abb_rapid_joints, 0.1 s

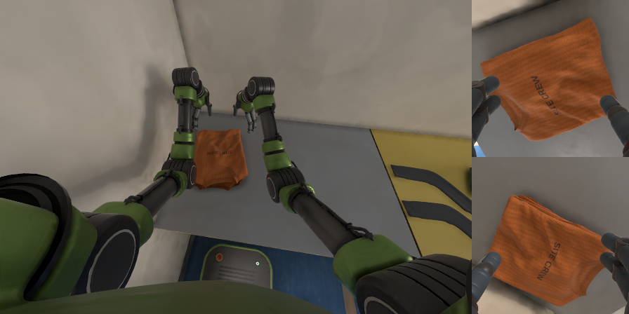R joints -21 44 78 17 -82 161, 694 60 246, 2 5 -100, -71 -70 -5, 109, tips 0 -64 146, 12 62 147, -12 62 147. L joints 5 39 88 13 -98 160, 679 256 244, -14 6 -99, 93 -35 -15, 110, tips 0 64 146, 12 -63 147, -12 -62 147. Torso joints 623. Base. Head 8 56. Camera 106 11 817, 55 8 -83, 14 -99 0
T_ROB_R: MoveAbsJ [-21.4,43.6,78.2,17.0,-81.9,160.8], vmax, fine, tool0;
T_ROB_R: g_MoveTo 109.5;
T_ROB_R: Set_thumb [0.0,-64.1,145.8];
T_ROB_R: Set_index [11.5,62.5,146.8];
T_ROB_R: Set_middle [-11.5,62.5,146.8];
T_ROB_L: MoveAbsJ [4.8,39.3,88.3,12.9,-98.1,159.6], vmax, fine, tool0;
T_ROB_L: g_MoveTo 109.8;
T_ROB_L: Set_thumb [0.0,64.4,145.7];
T_ROB_L: Set_index [11.5,-62.7,146.9];
T_ROB_L: Set_middle [-11.5,-62.5,146.8];
Set_torso [623.3];
Set_base [0.0,0.0,0.0];
Set_head [8.1,56.0];

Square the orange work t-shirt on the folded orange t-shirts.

T_ROB_R: MoveAbsJ [-21.1,40.9,85.8,17.0,-89.0,160.7], vmax, fine, tool0;
T_ROB_R: g_MoveTo 118.1;
T_ROB_R: Set_thumb [0.0,-68.7,145.8];
T_ROB_R: Set_index [11.5,67.6,146.8];
T_ROB_R: Set_middle [-11.5,67.6,146.8];
T_ROB_L: MoveAbsJ [4.9,36.3,95.9,13.6,-102.1,160.8], vmax, fine, tool0;
T_ROB_L: g_MoveTo 118.5;
T_ROB_L: Set_thumb [0.0,68.9,145.7];
T_ROB_L: Set_index [11.5,-67.8,146.9];
T_ROB_L: Set_middle [-11.5,-67.6,146.8];
Set_base [0.1,0.0,0.0];
